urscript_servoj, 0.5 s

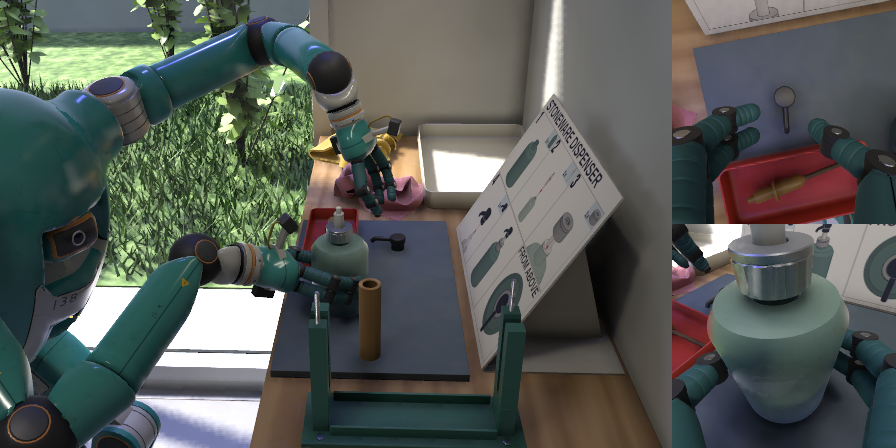R joints 78 45 -48 121 26 -54 134, 559 61 68, 64 67 -38, 72 -69 0, 78, tips 0 -50 145, 12 45 146, -12 46 147. L joints 119 85 -78 111 -93 76 -36, 574 264 100, 38 -2 -93, -1 -100 1, 41, tips 0 29 145, 12 -28 146, -12 -29 147. Torso joints 351. Base. Camera 857 -875 651, -27 85 -45, 96 30 -2
servoj([1.3605, 0.7828, -0.8299, 2.1178, 0.4575, -0.9378, 2.3385]) # right
rq_move(97) # right
set_thumb([0.000, -0.050, 0.145]) # right
set_index([0.012, 0.045, 0.146]) # right
set_middle([-0.012, 0.046, 0.147]) # right
servoj([2.0811, 1.4889, -1.3594, 1.9299, -1.6219, 1.3271, -0.6288]) # left
rq_move(173) # left
set_thumb([0.000, 0.029, 0.145]) # left
set_index([0.012, -0.028, 0.146]) # left
set_middle([-0.012, -0.029, 0.147]) # left
set_torso([0.351])
set_base([0.000, 0.000, 0.0000])

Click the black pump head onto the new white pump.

servoj([1.3603, 0.7801, -0.8343, 2.1112, 0.4571, -0.9359, 2.3357]) # right
rq_move(127) # right
set_thumb([0.000, -0.019, 0.141]) # right
set_index([0.012, 0.021, 0.144]) # right
set_middle([-0.012, 0.022, 0.144]) # right
servoj([2.0378, 1.4793, -1.3667, 1.9064, -1.6379, 1.2722, -0.6969]) # left
rq_move(186) # left
set_thumb([0.000, 0.024, 0.144]) # left
set_index([0.012, -0.024, 0.145]) # left
set_middle([-0.012, -0.025, 0.146]) # left
